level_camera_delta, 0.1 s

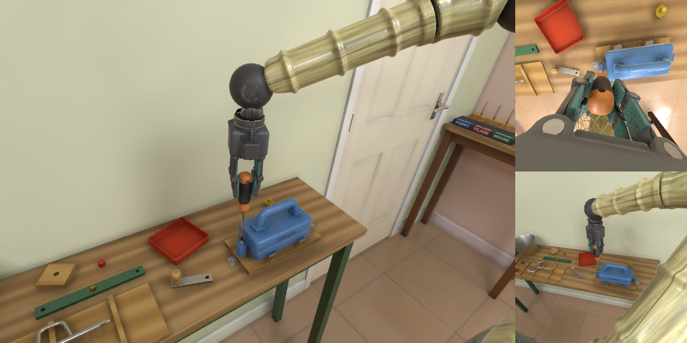R -1 407 582, -1 100 -2, 98 1 18, 32. Base. Camera 1514, 4 53 84, 100 -7 0

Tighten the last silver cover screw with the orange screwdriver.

R501500500499449500491 B500500500
